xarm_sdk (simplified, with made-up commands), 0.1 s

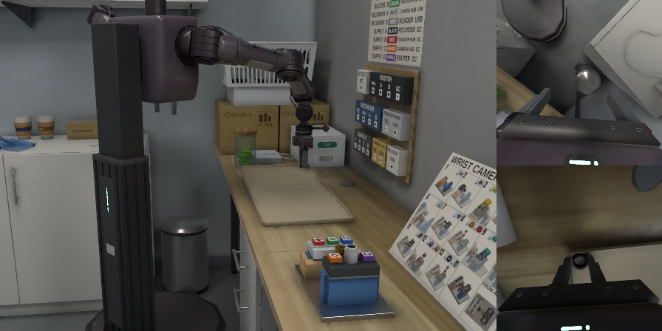R 592 -224 804, 1 0 -100, -63 -77 -1, 32. L 412 423 974, 0 0 -100, 0 100 0, 110. Base. Camera -1006 -1385 1284, 72 66 -24, 68 -74 0
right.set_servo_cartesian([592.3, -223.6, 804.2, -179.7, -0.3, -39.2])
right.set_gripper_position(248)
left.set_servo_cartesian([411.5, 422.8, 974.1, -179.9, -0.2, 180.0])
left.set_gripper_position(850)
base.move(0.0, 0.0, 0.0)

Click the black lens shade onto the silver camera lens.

right.set_servo_cartesian([561.2, -248.7, 836.6, -180.1, 0.0, -41.2])
right.set_gripper_position(178)
left.set_servo_cartesian([410.6, 422.4, 974.6, -179.9, -0.1, 180.0])
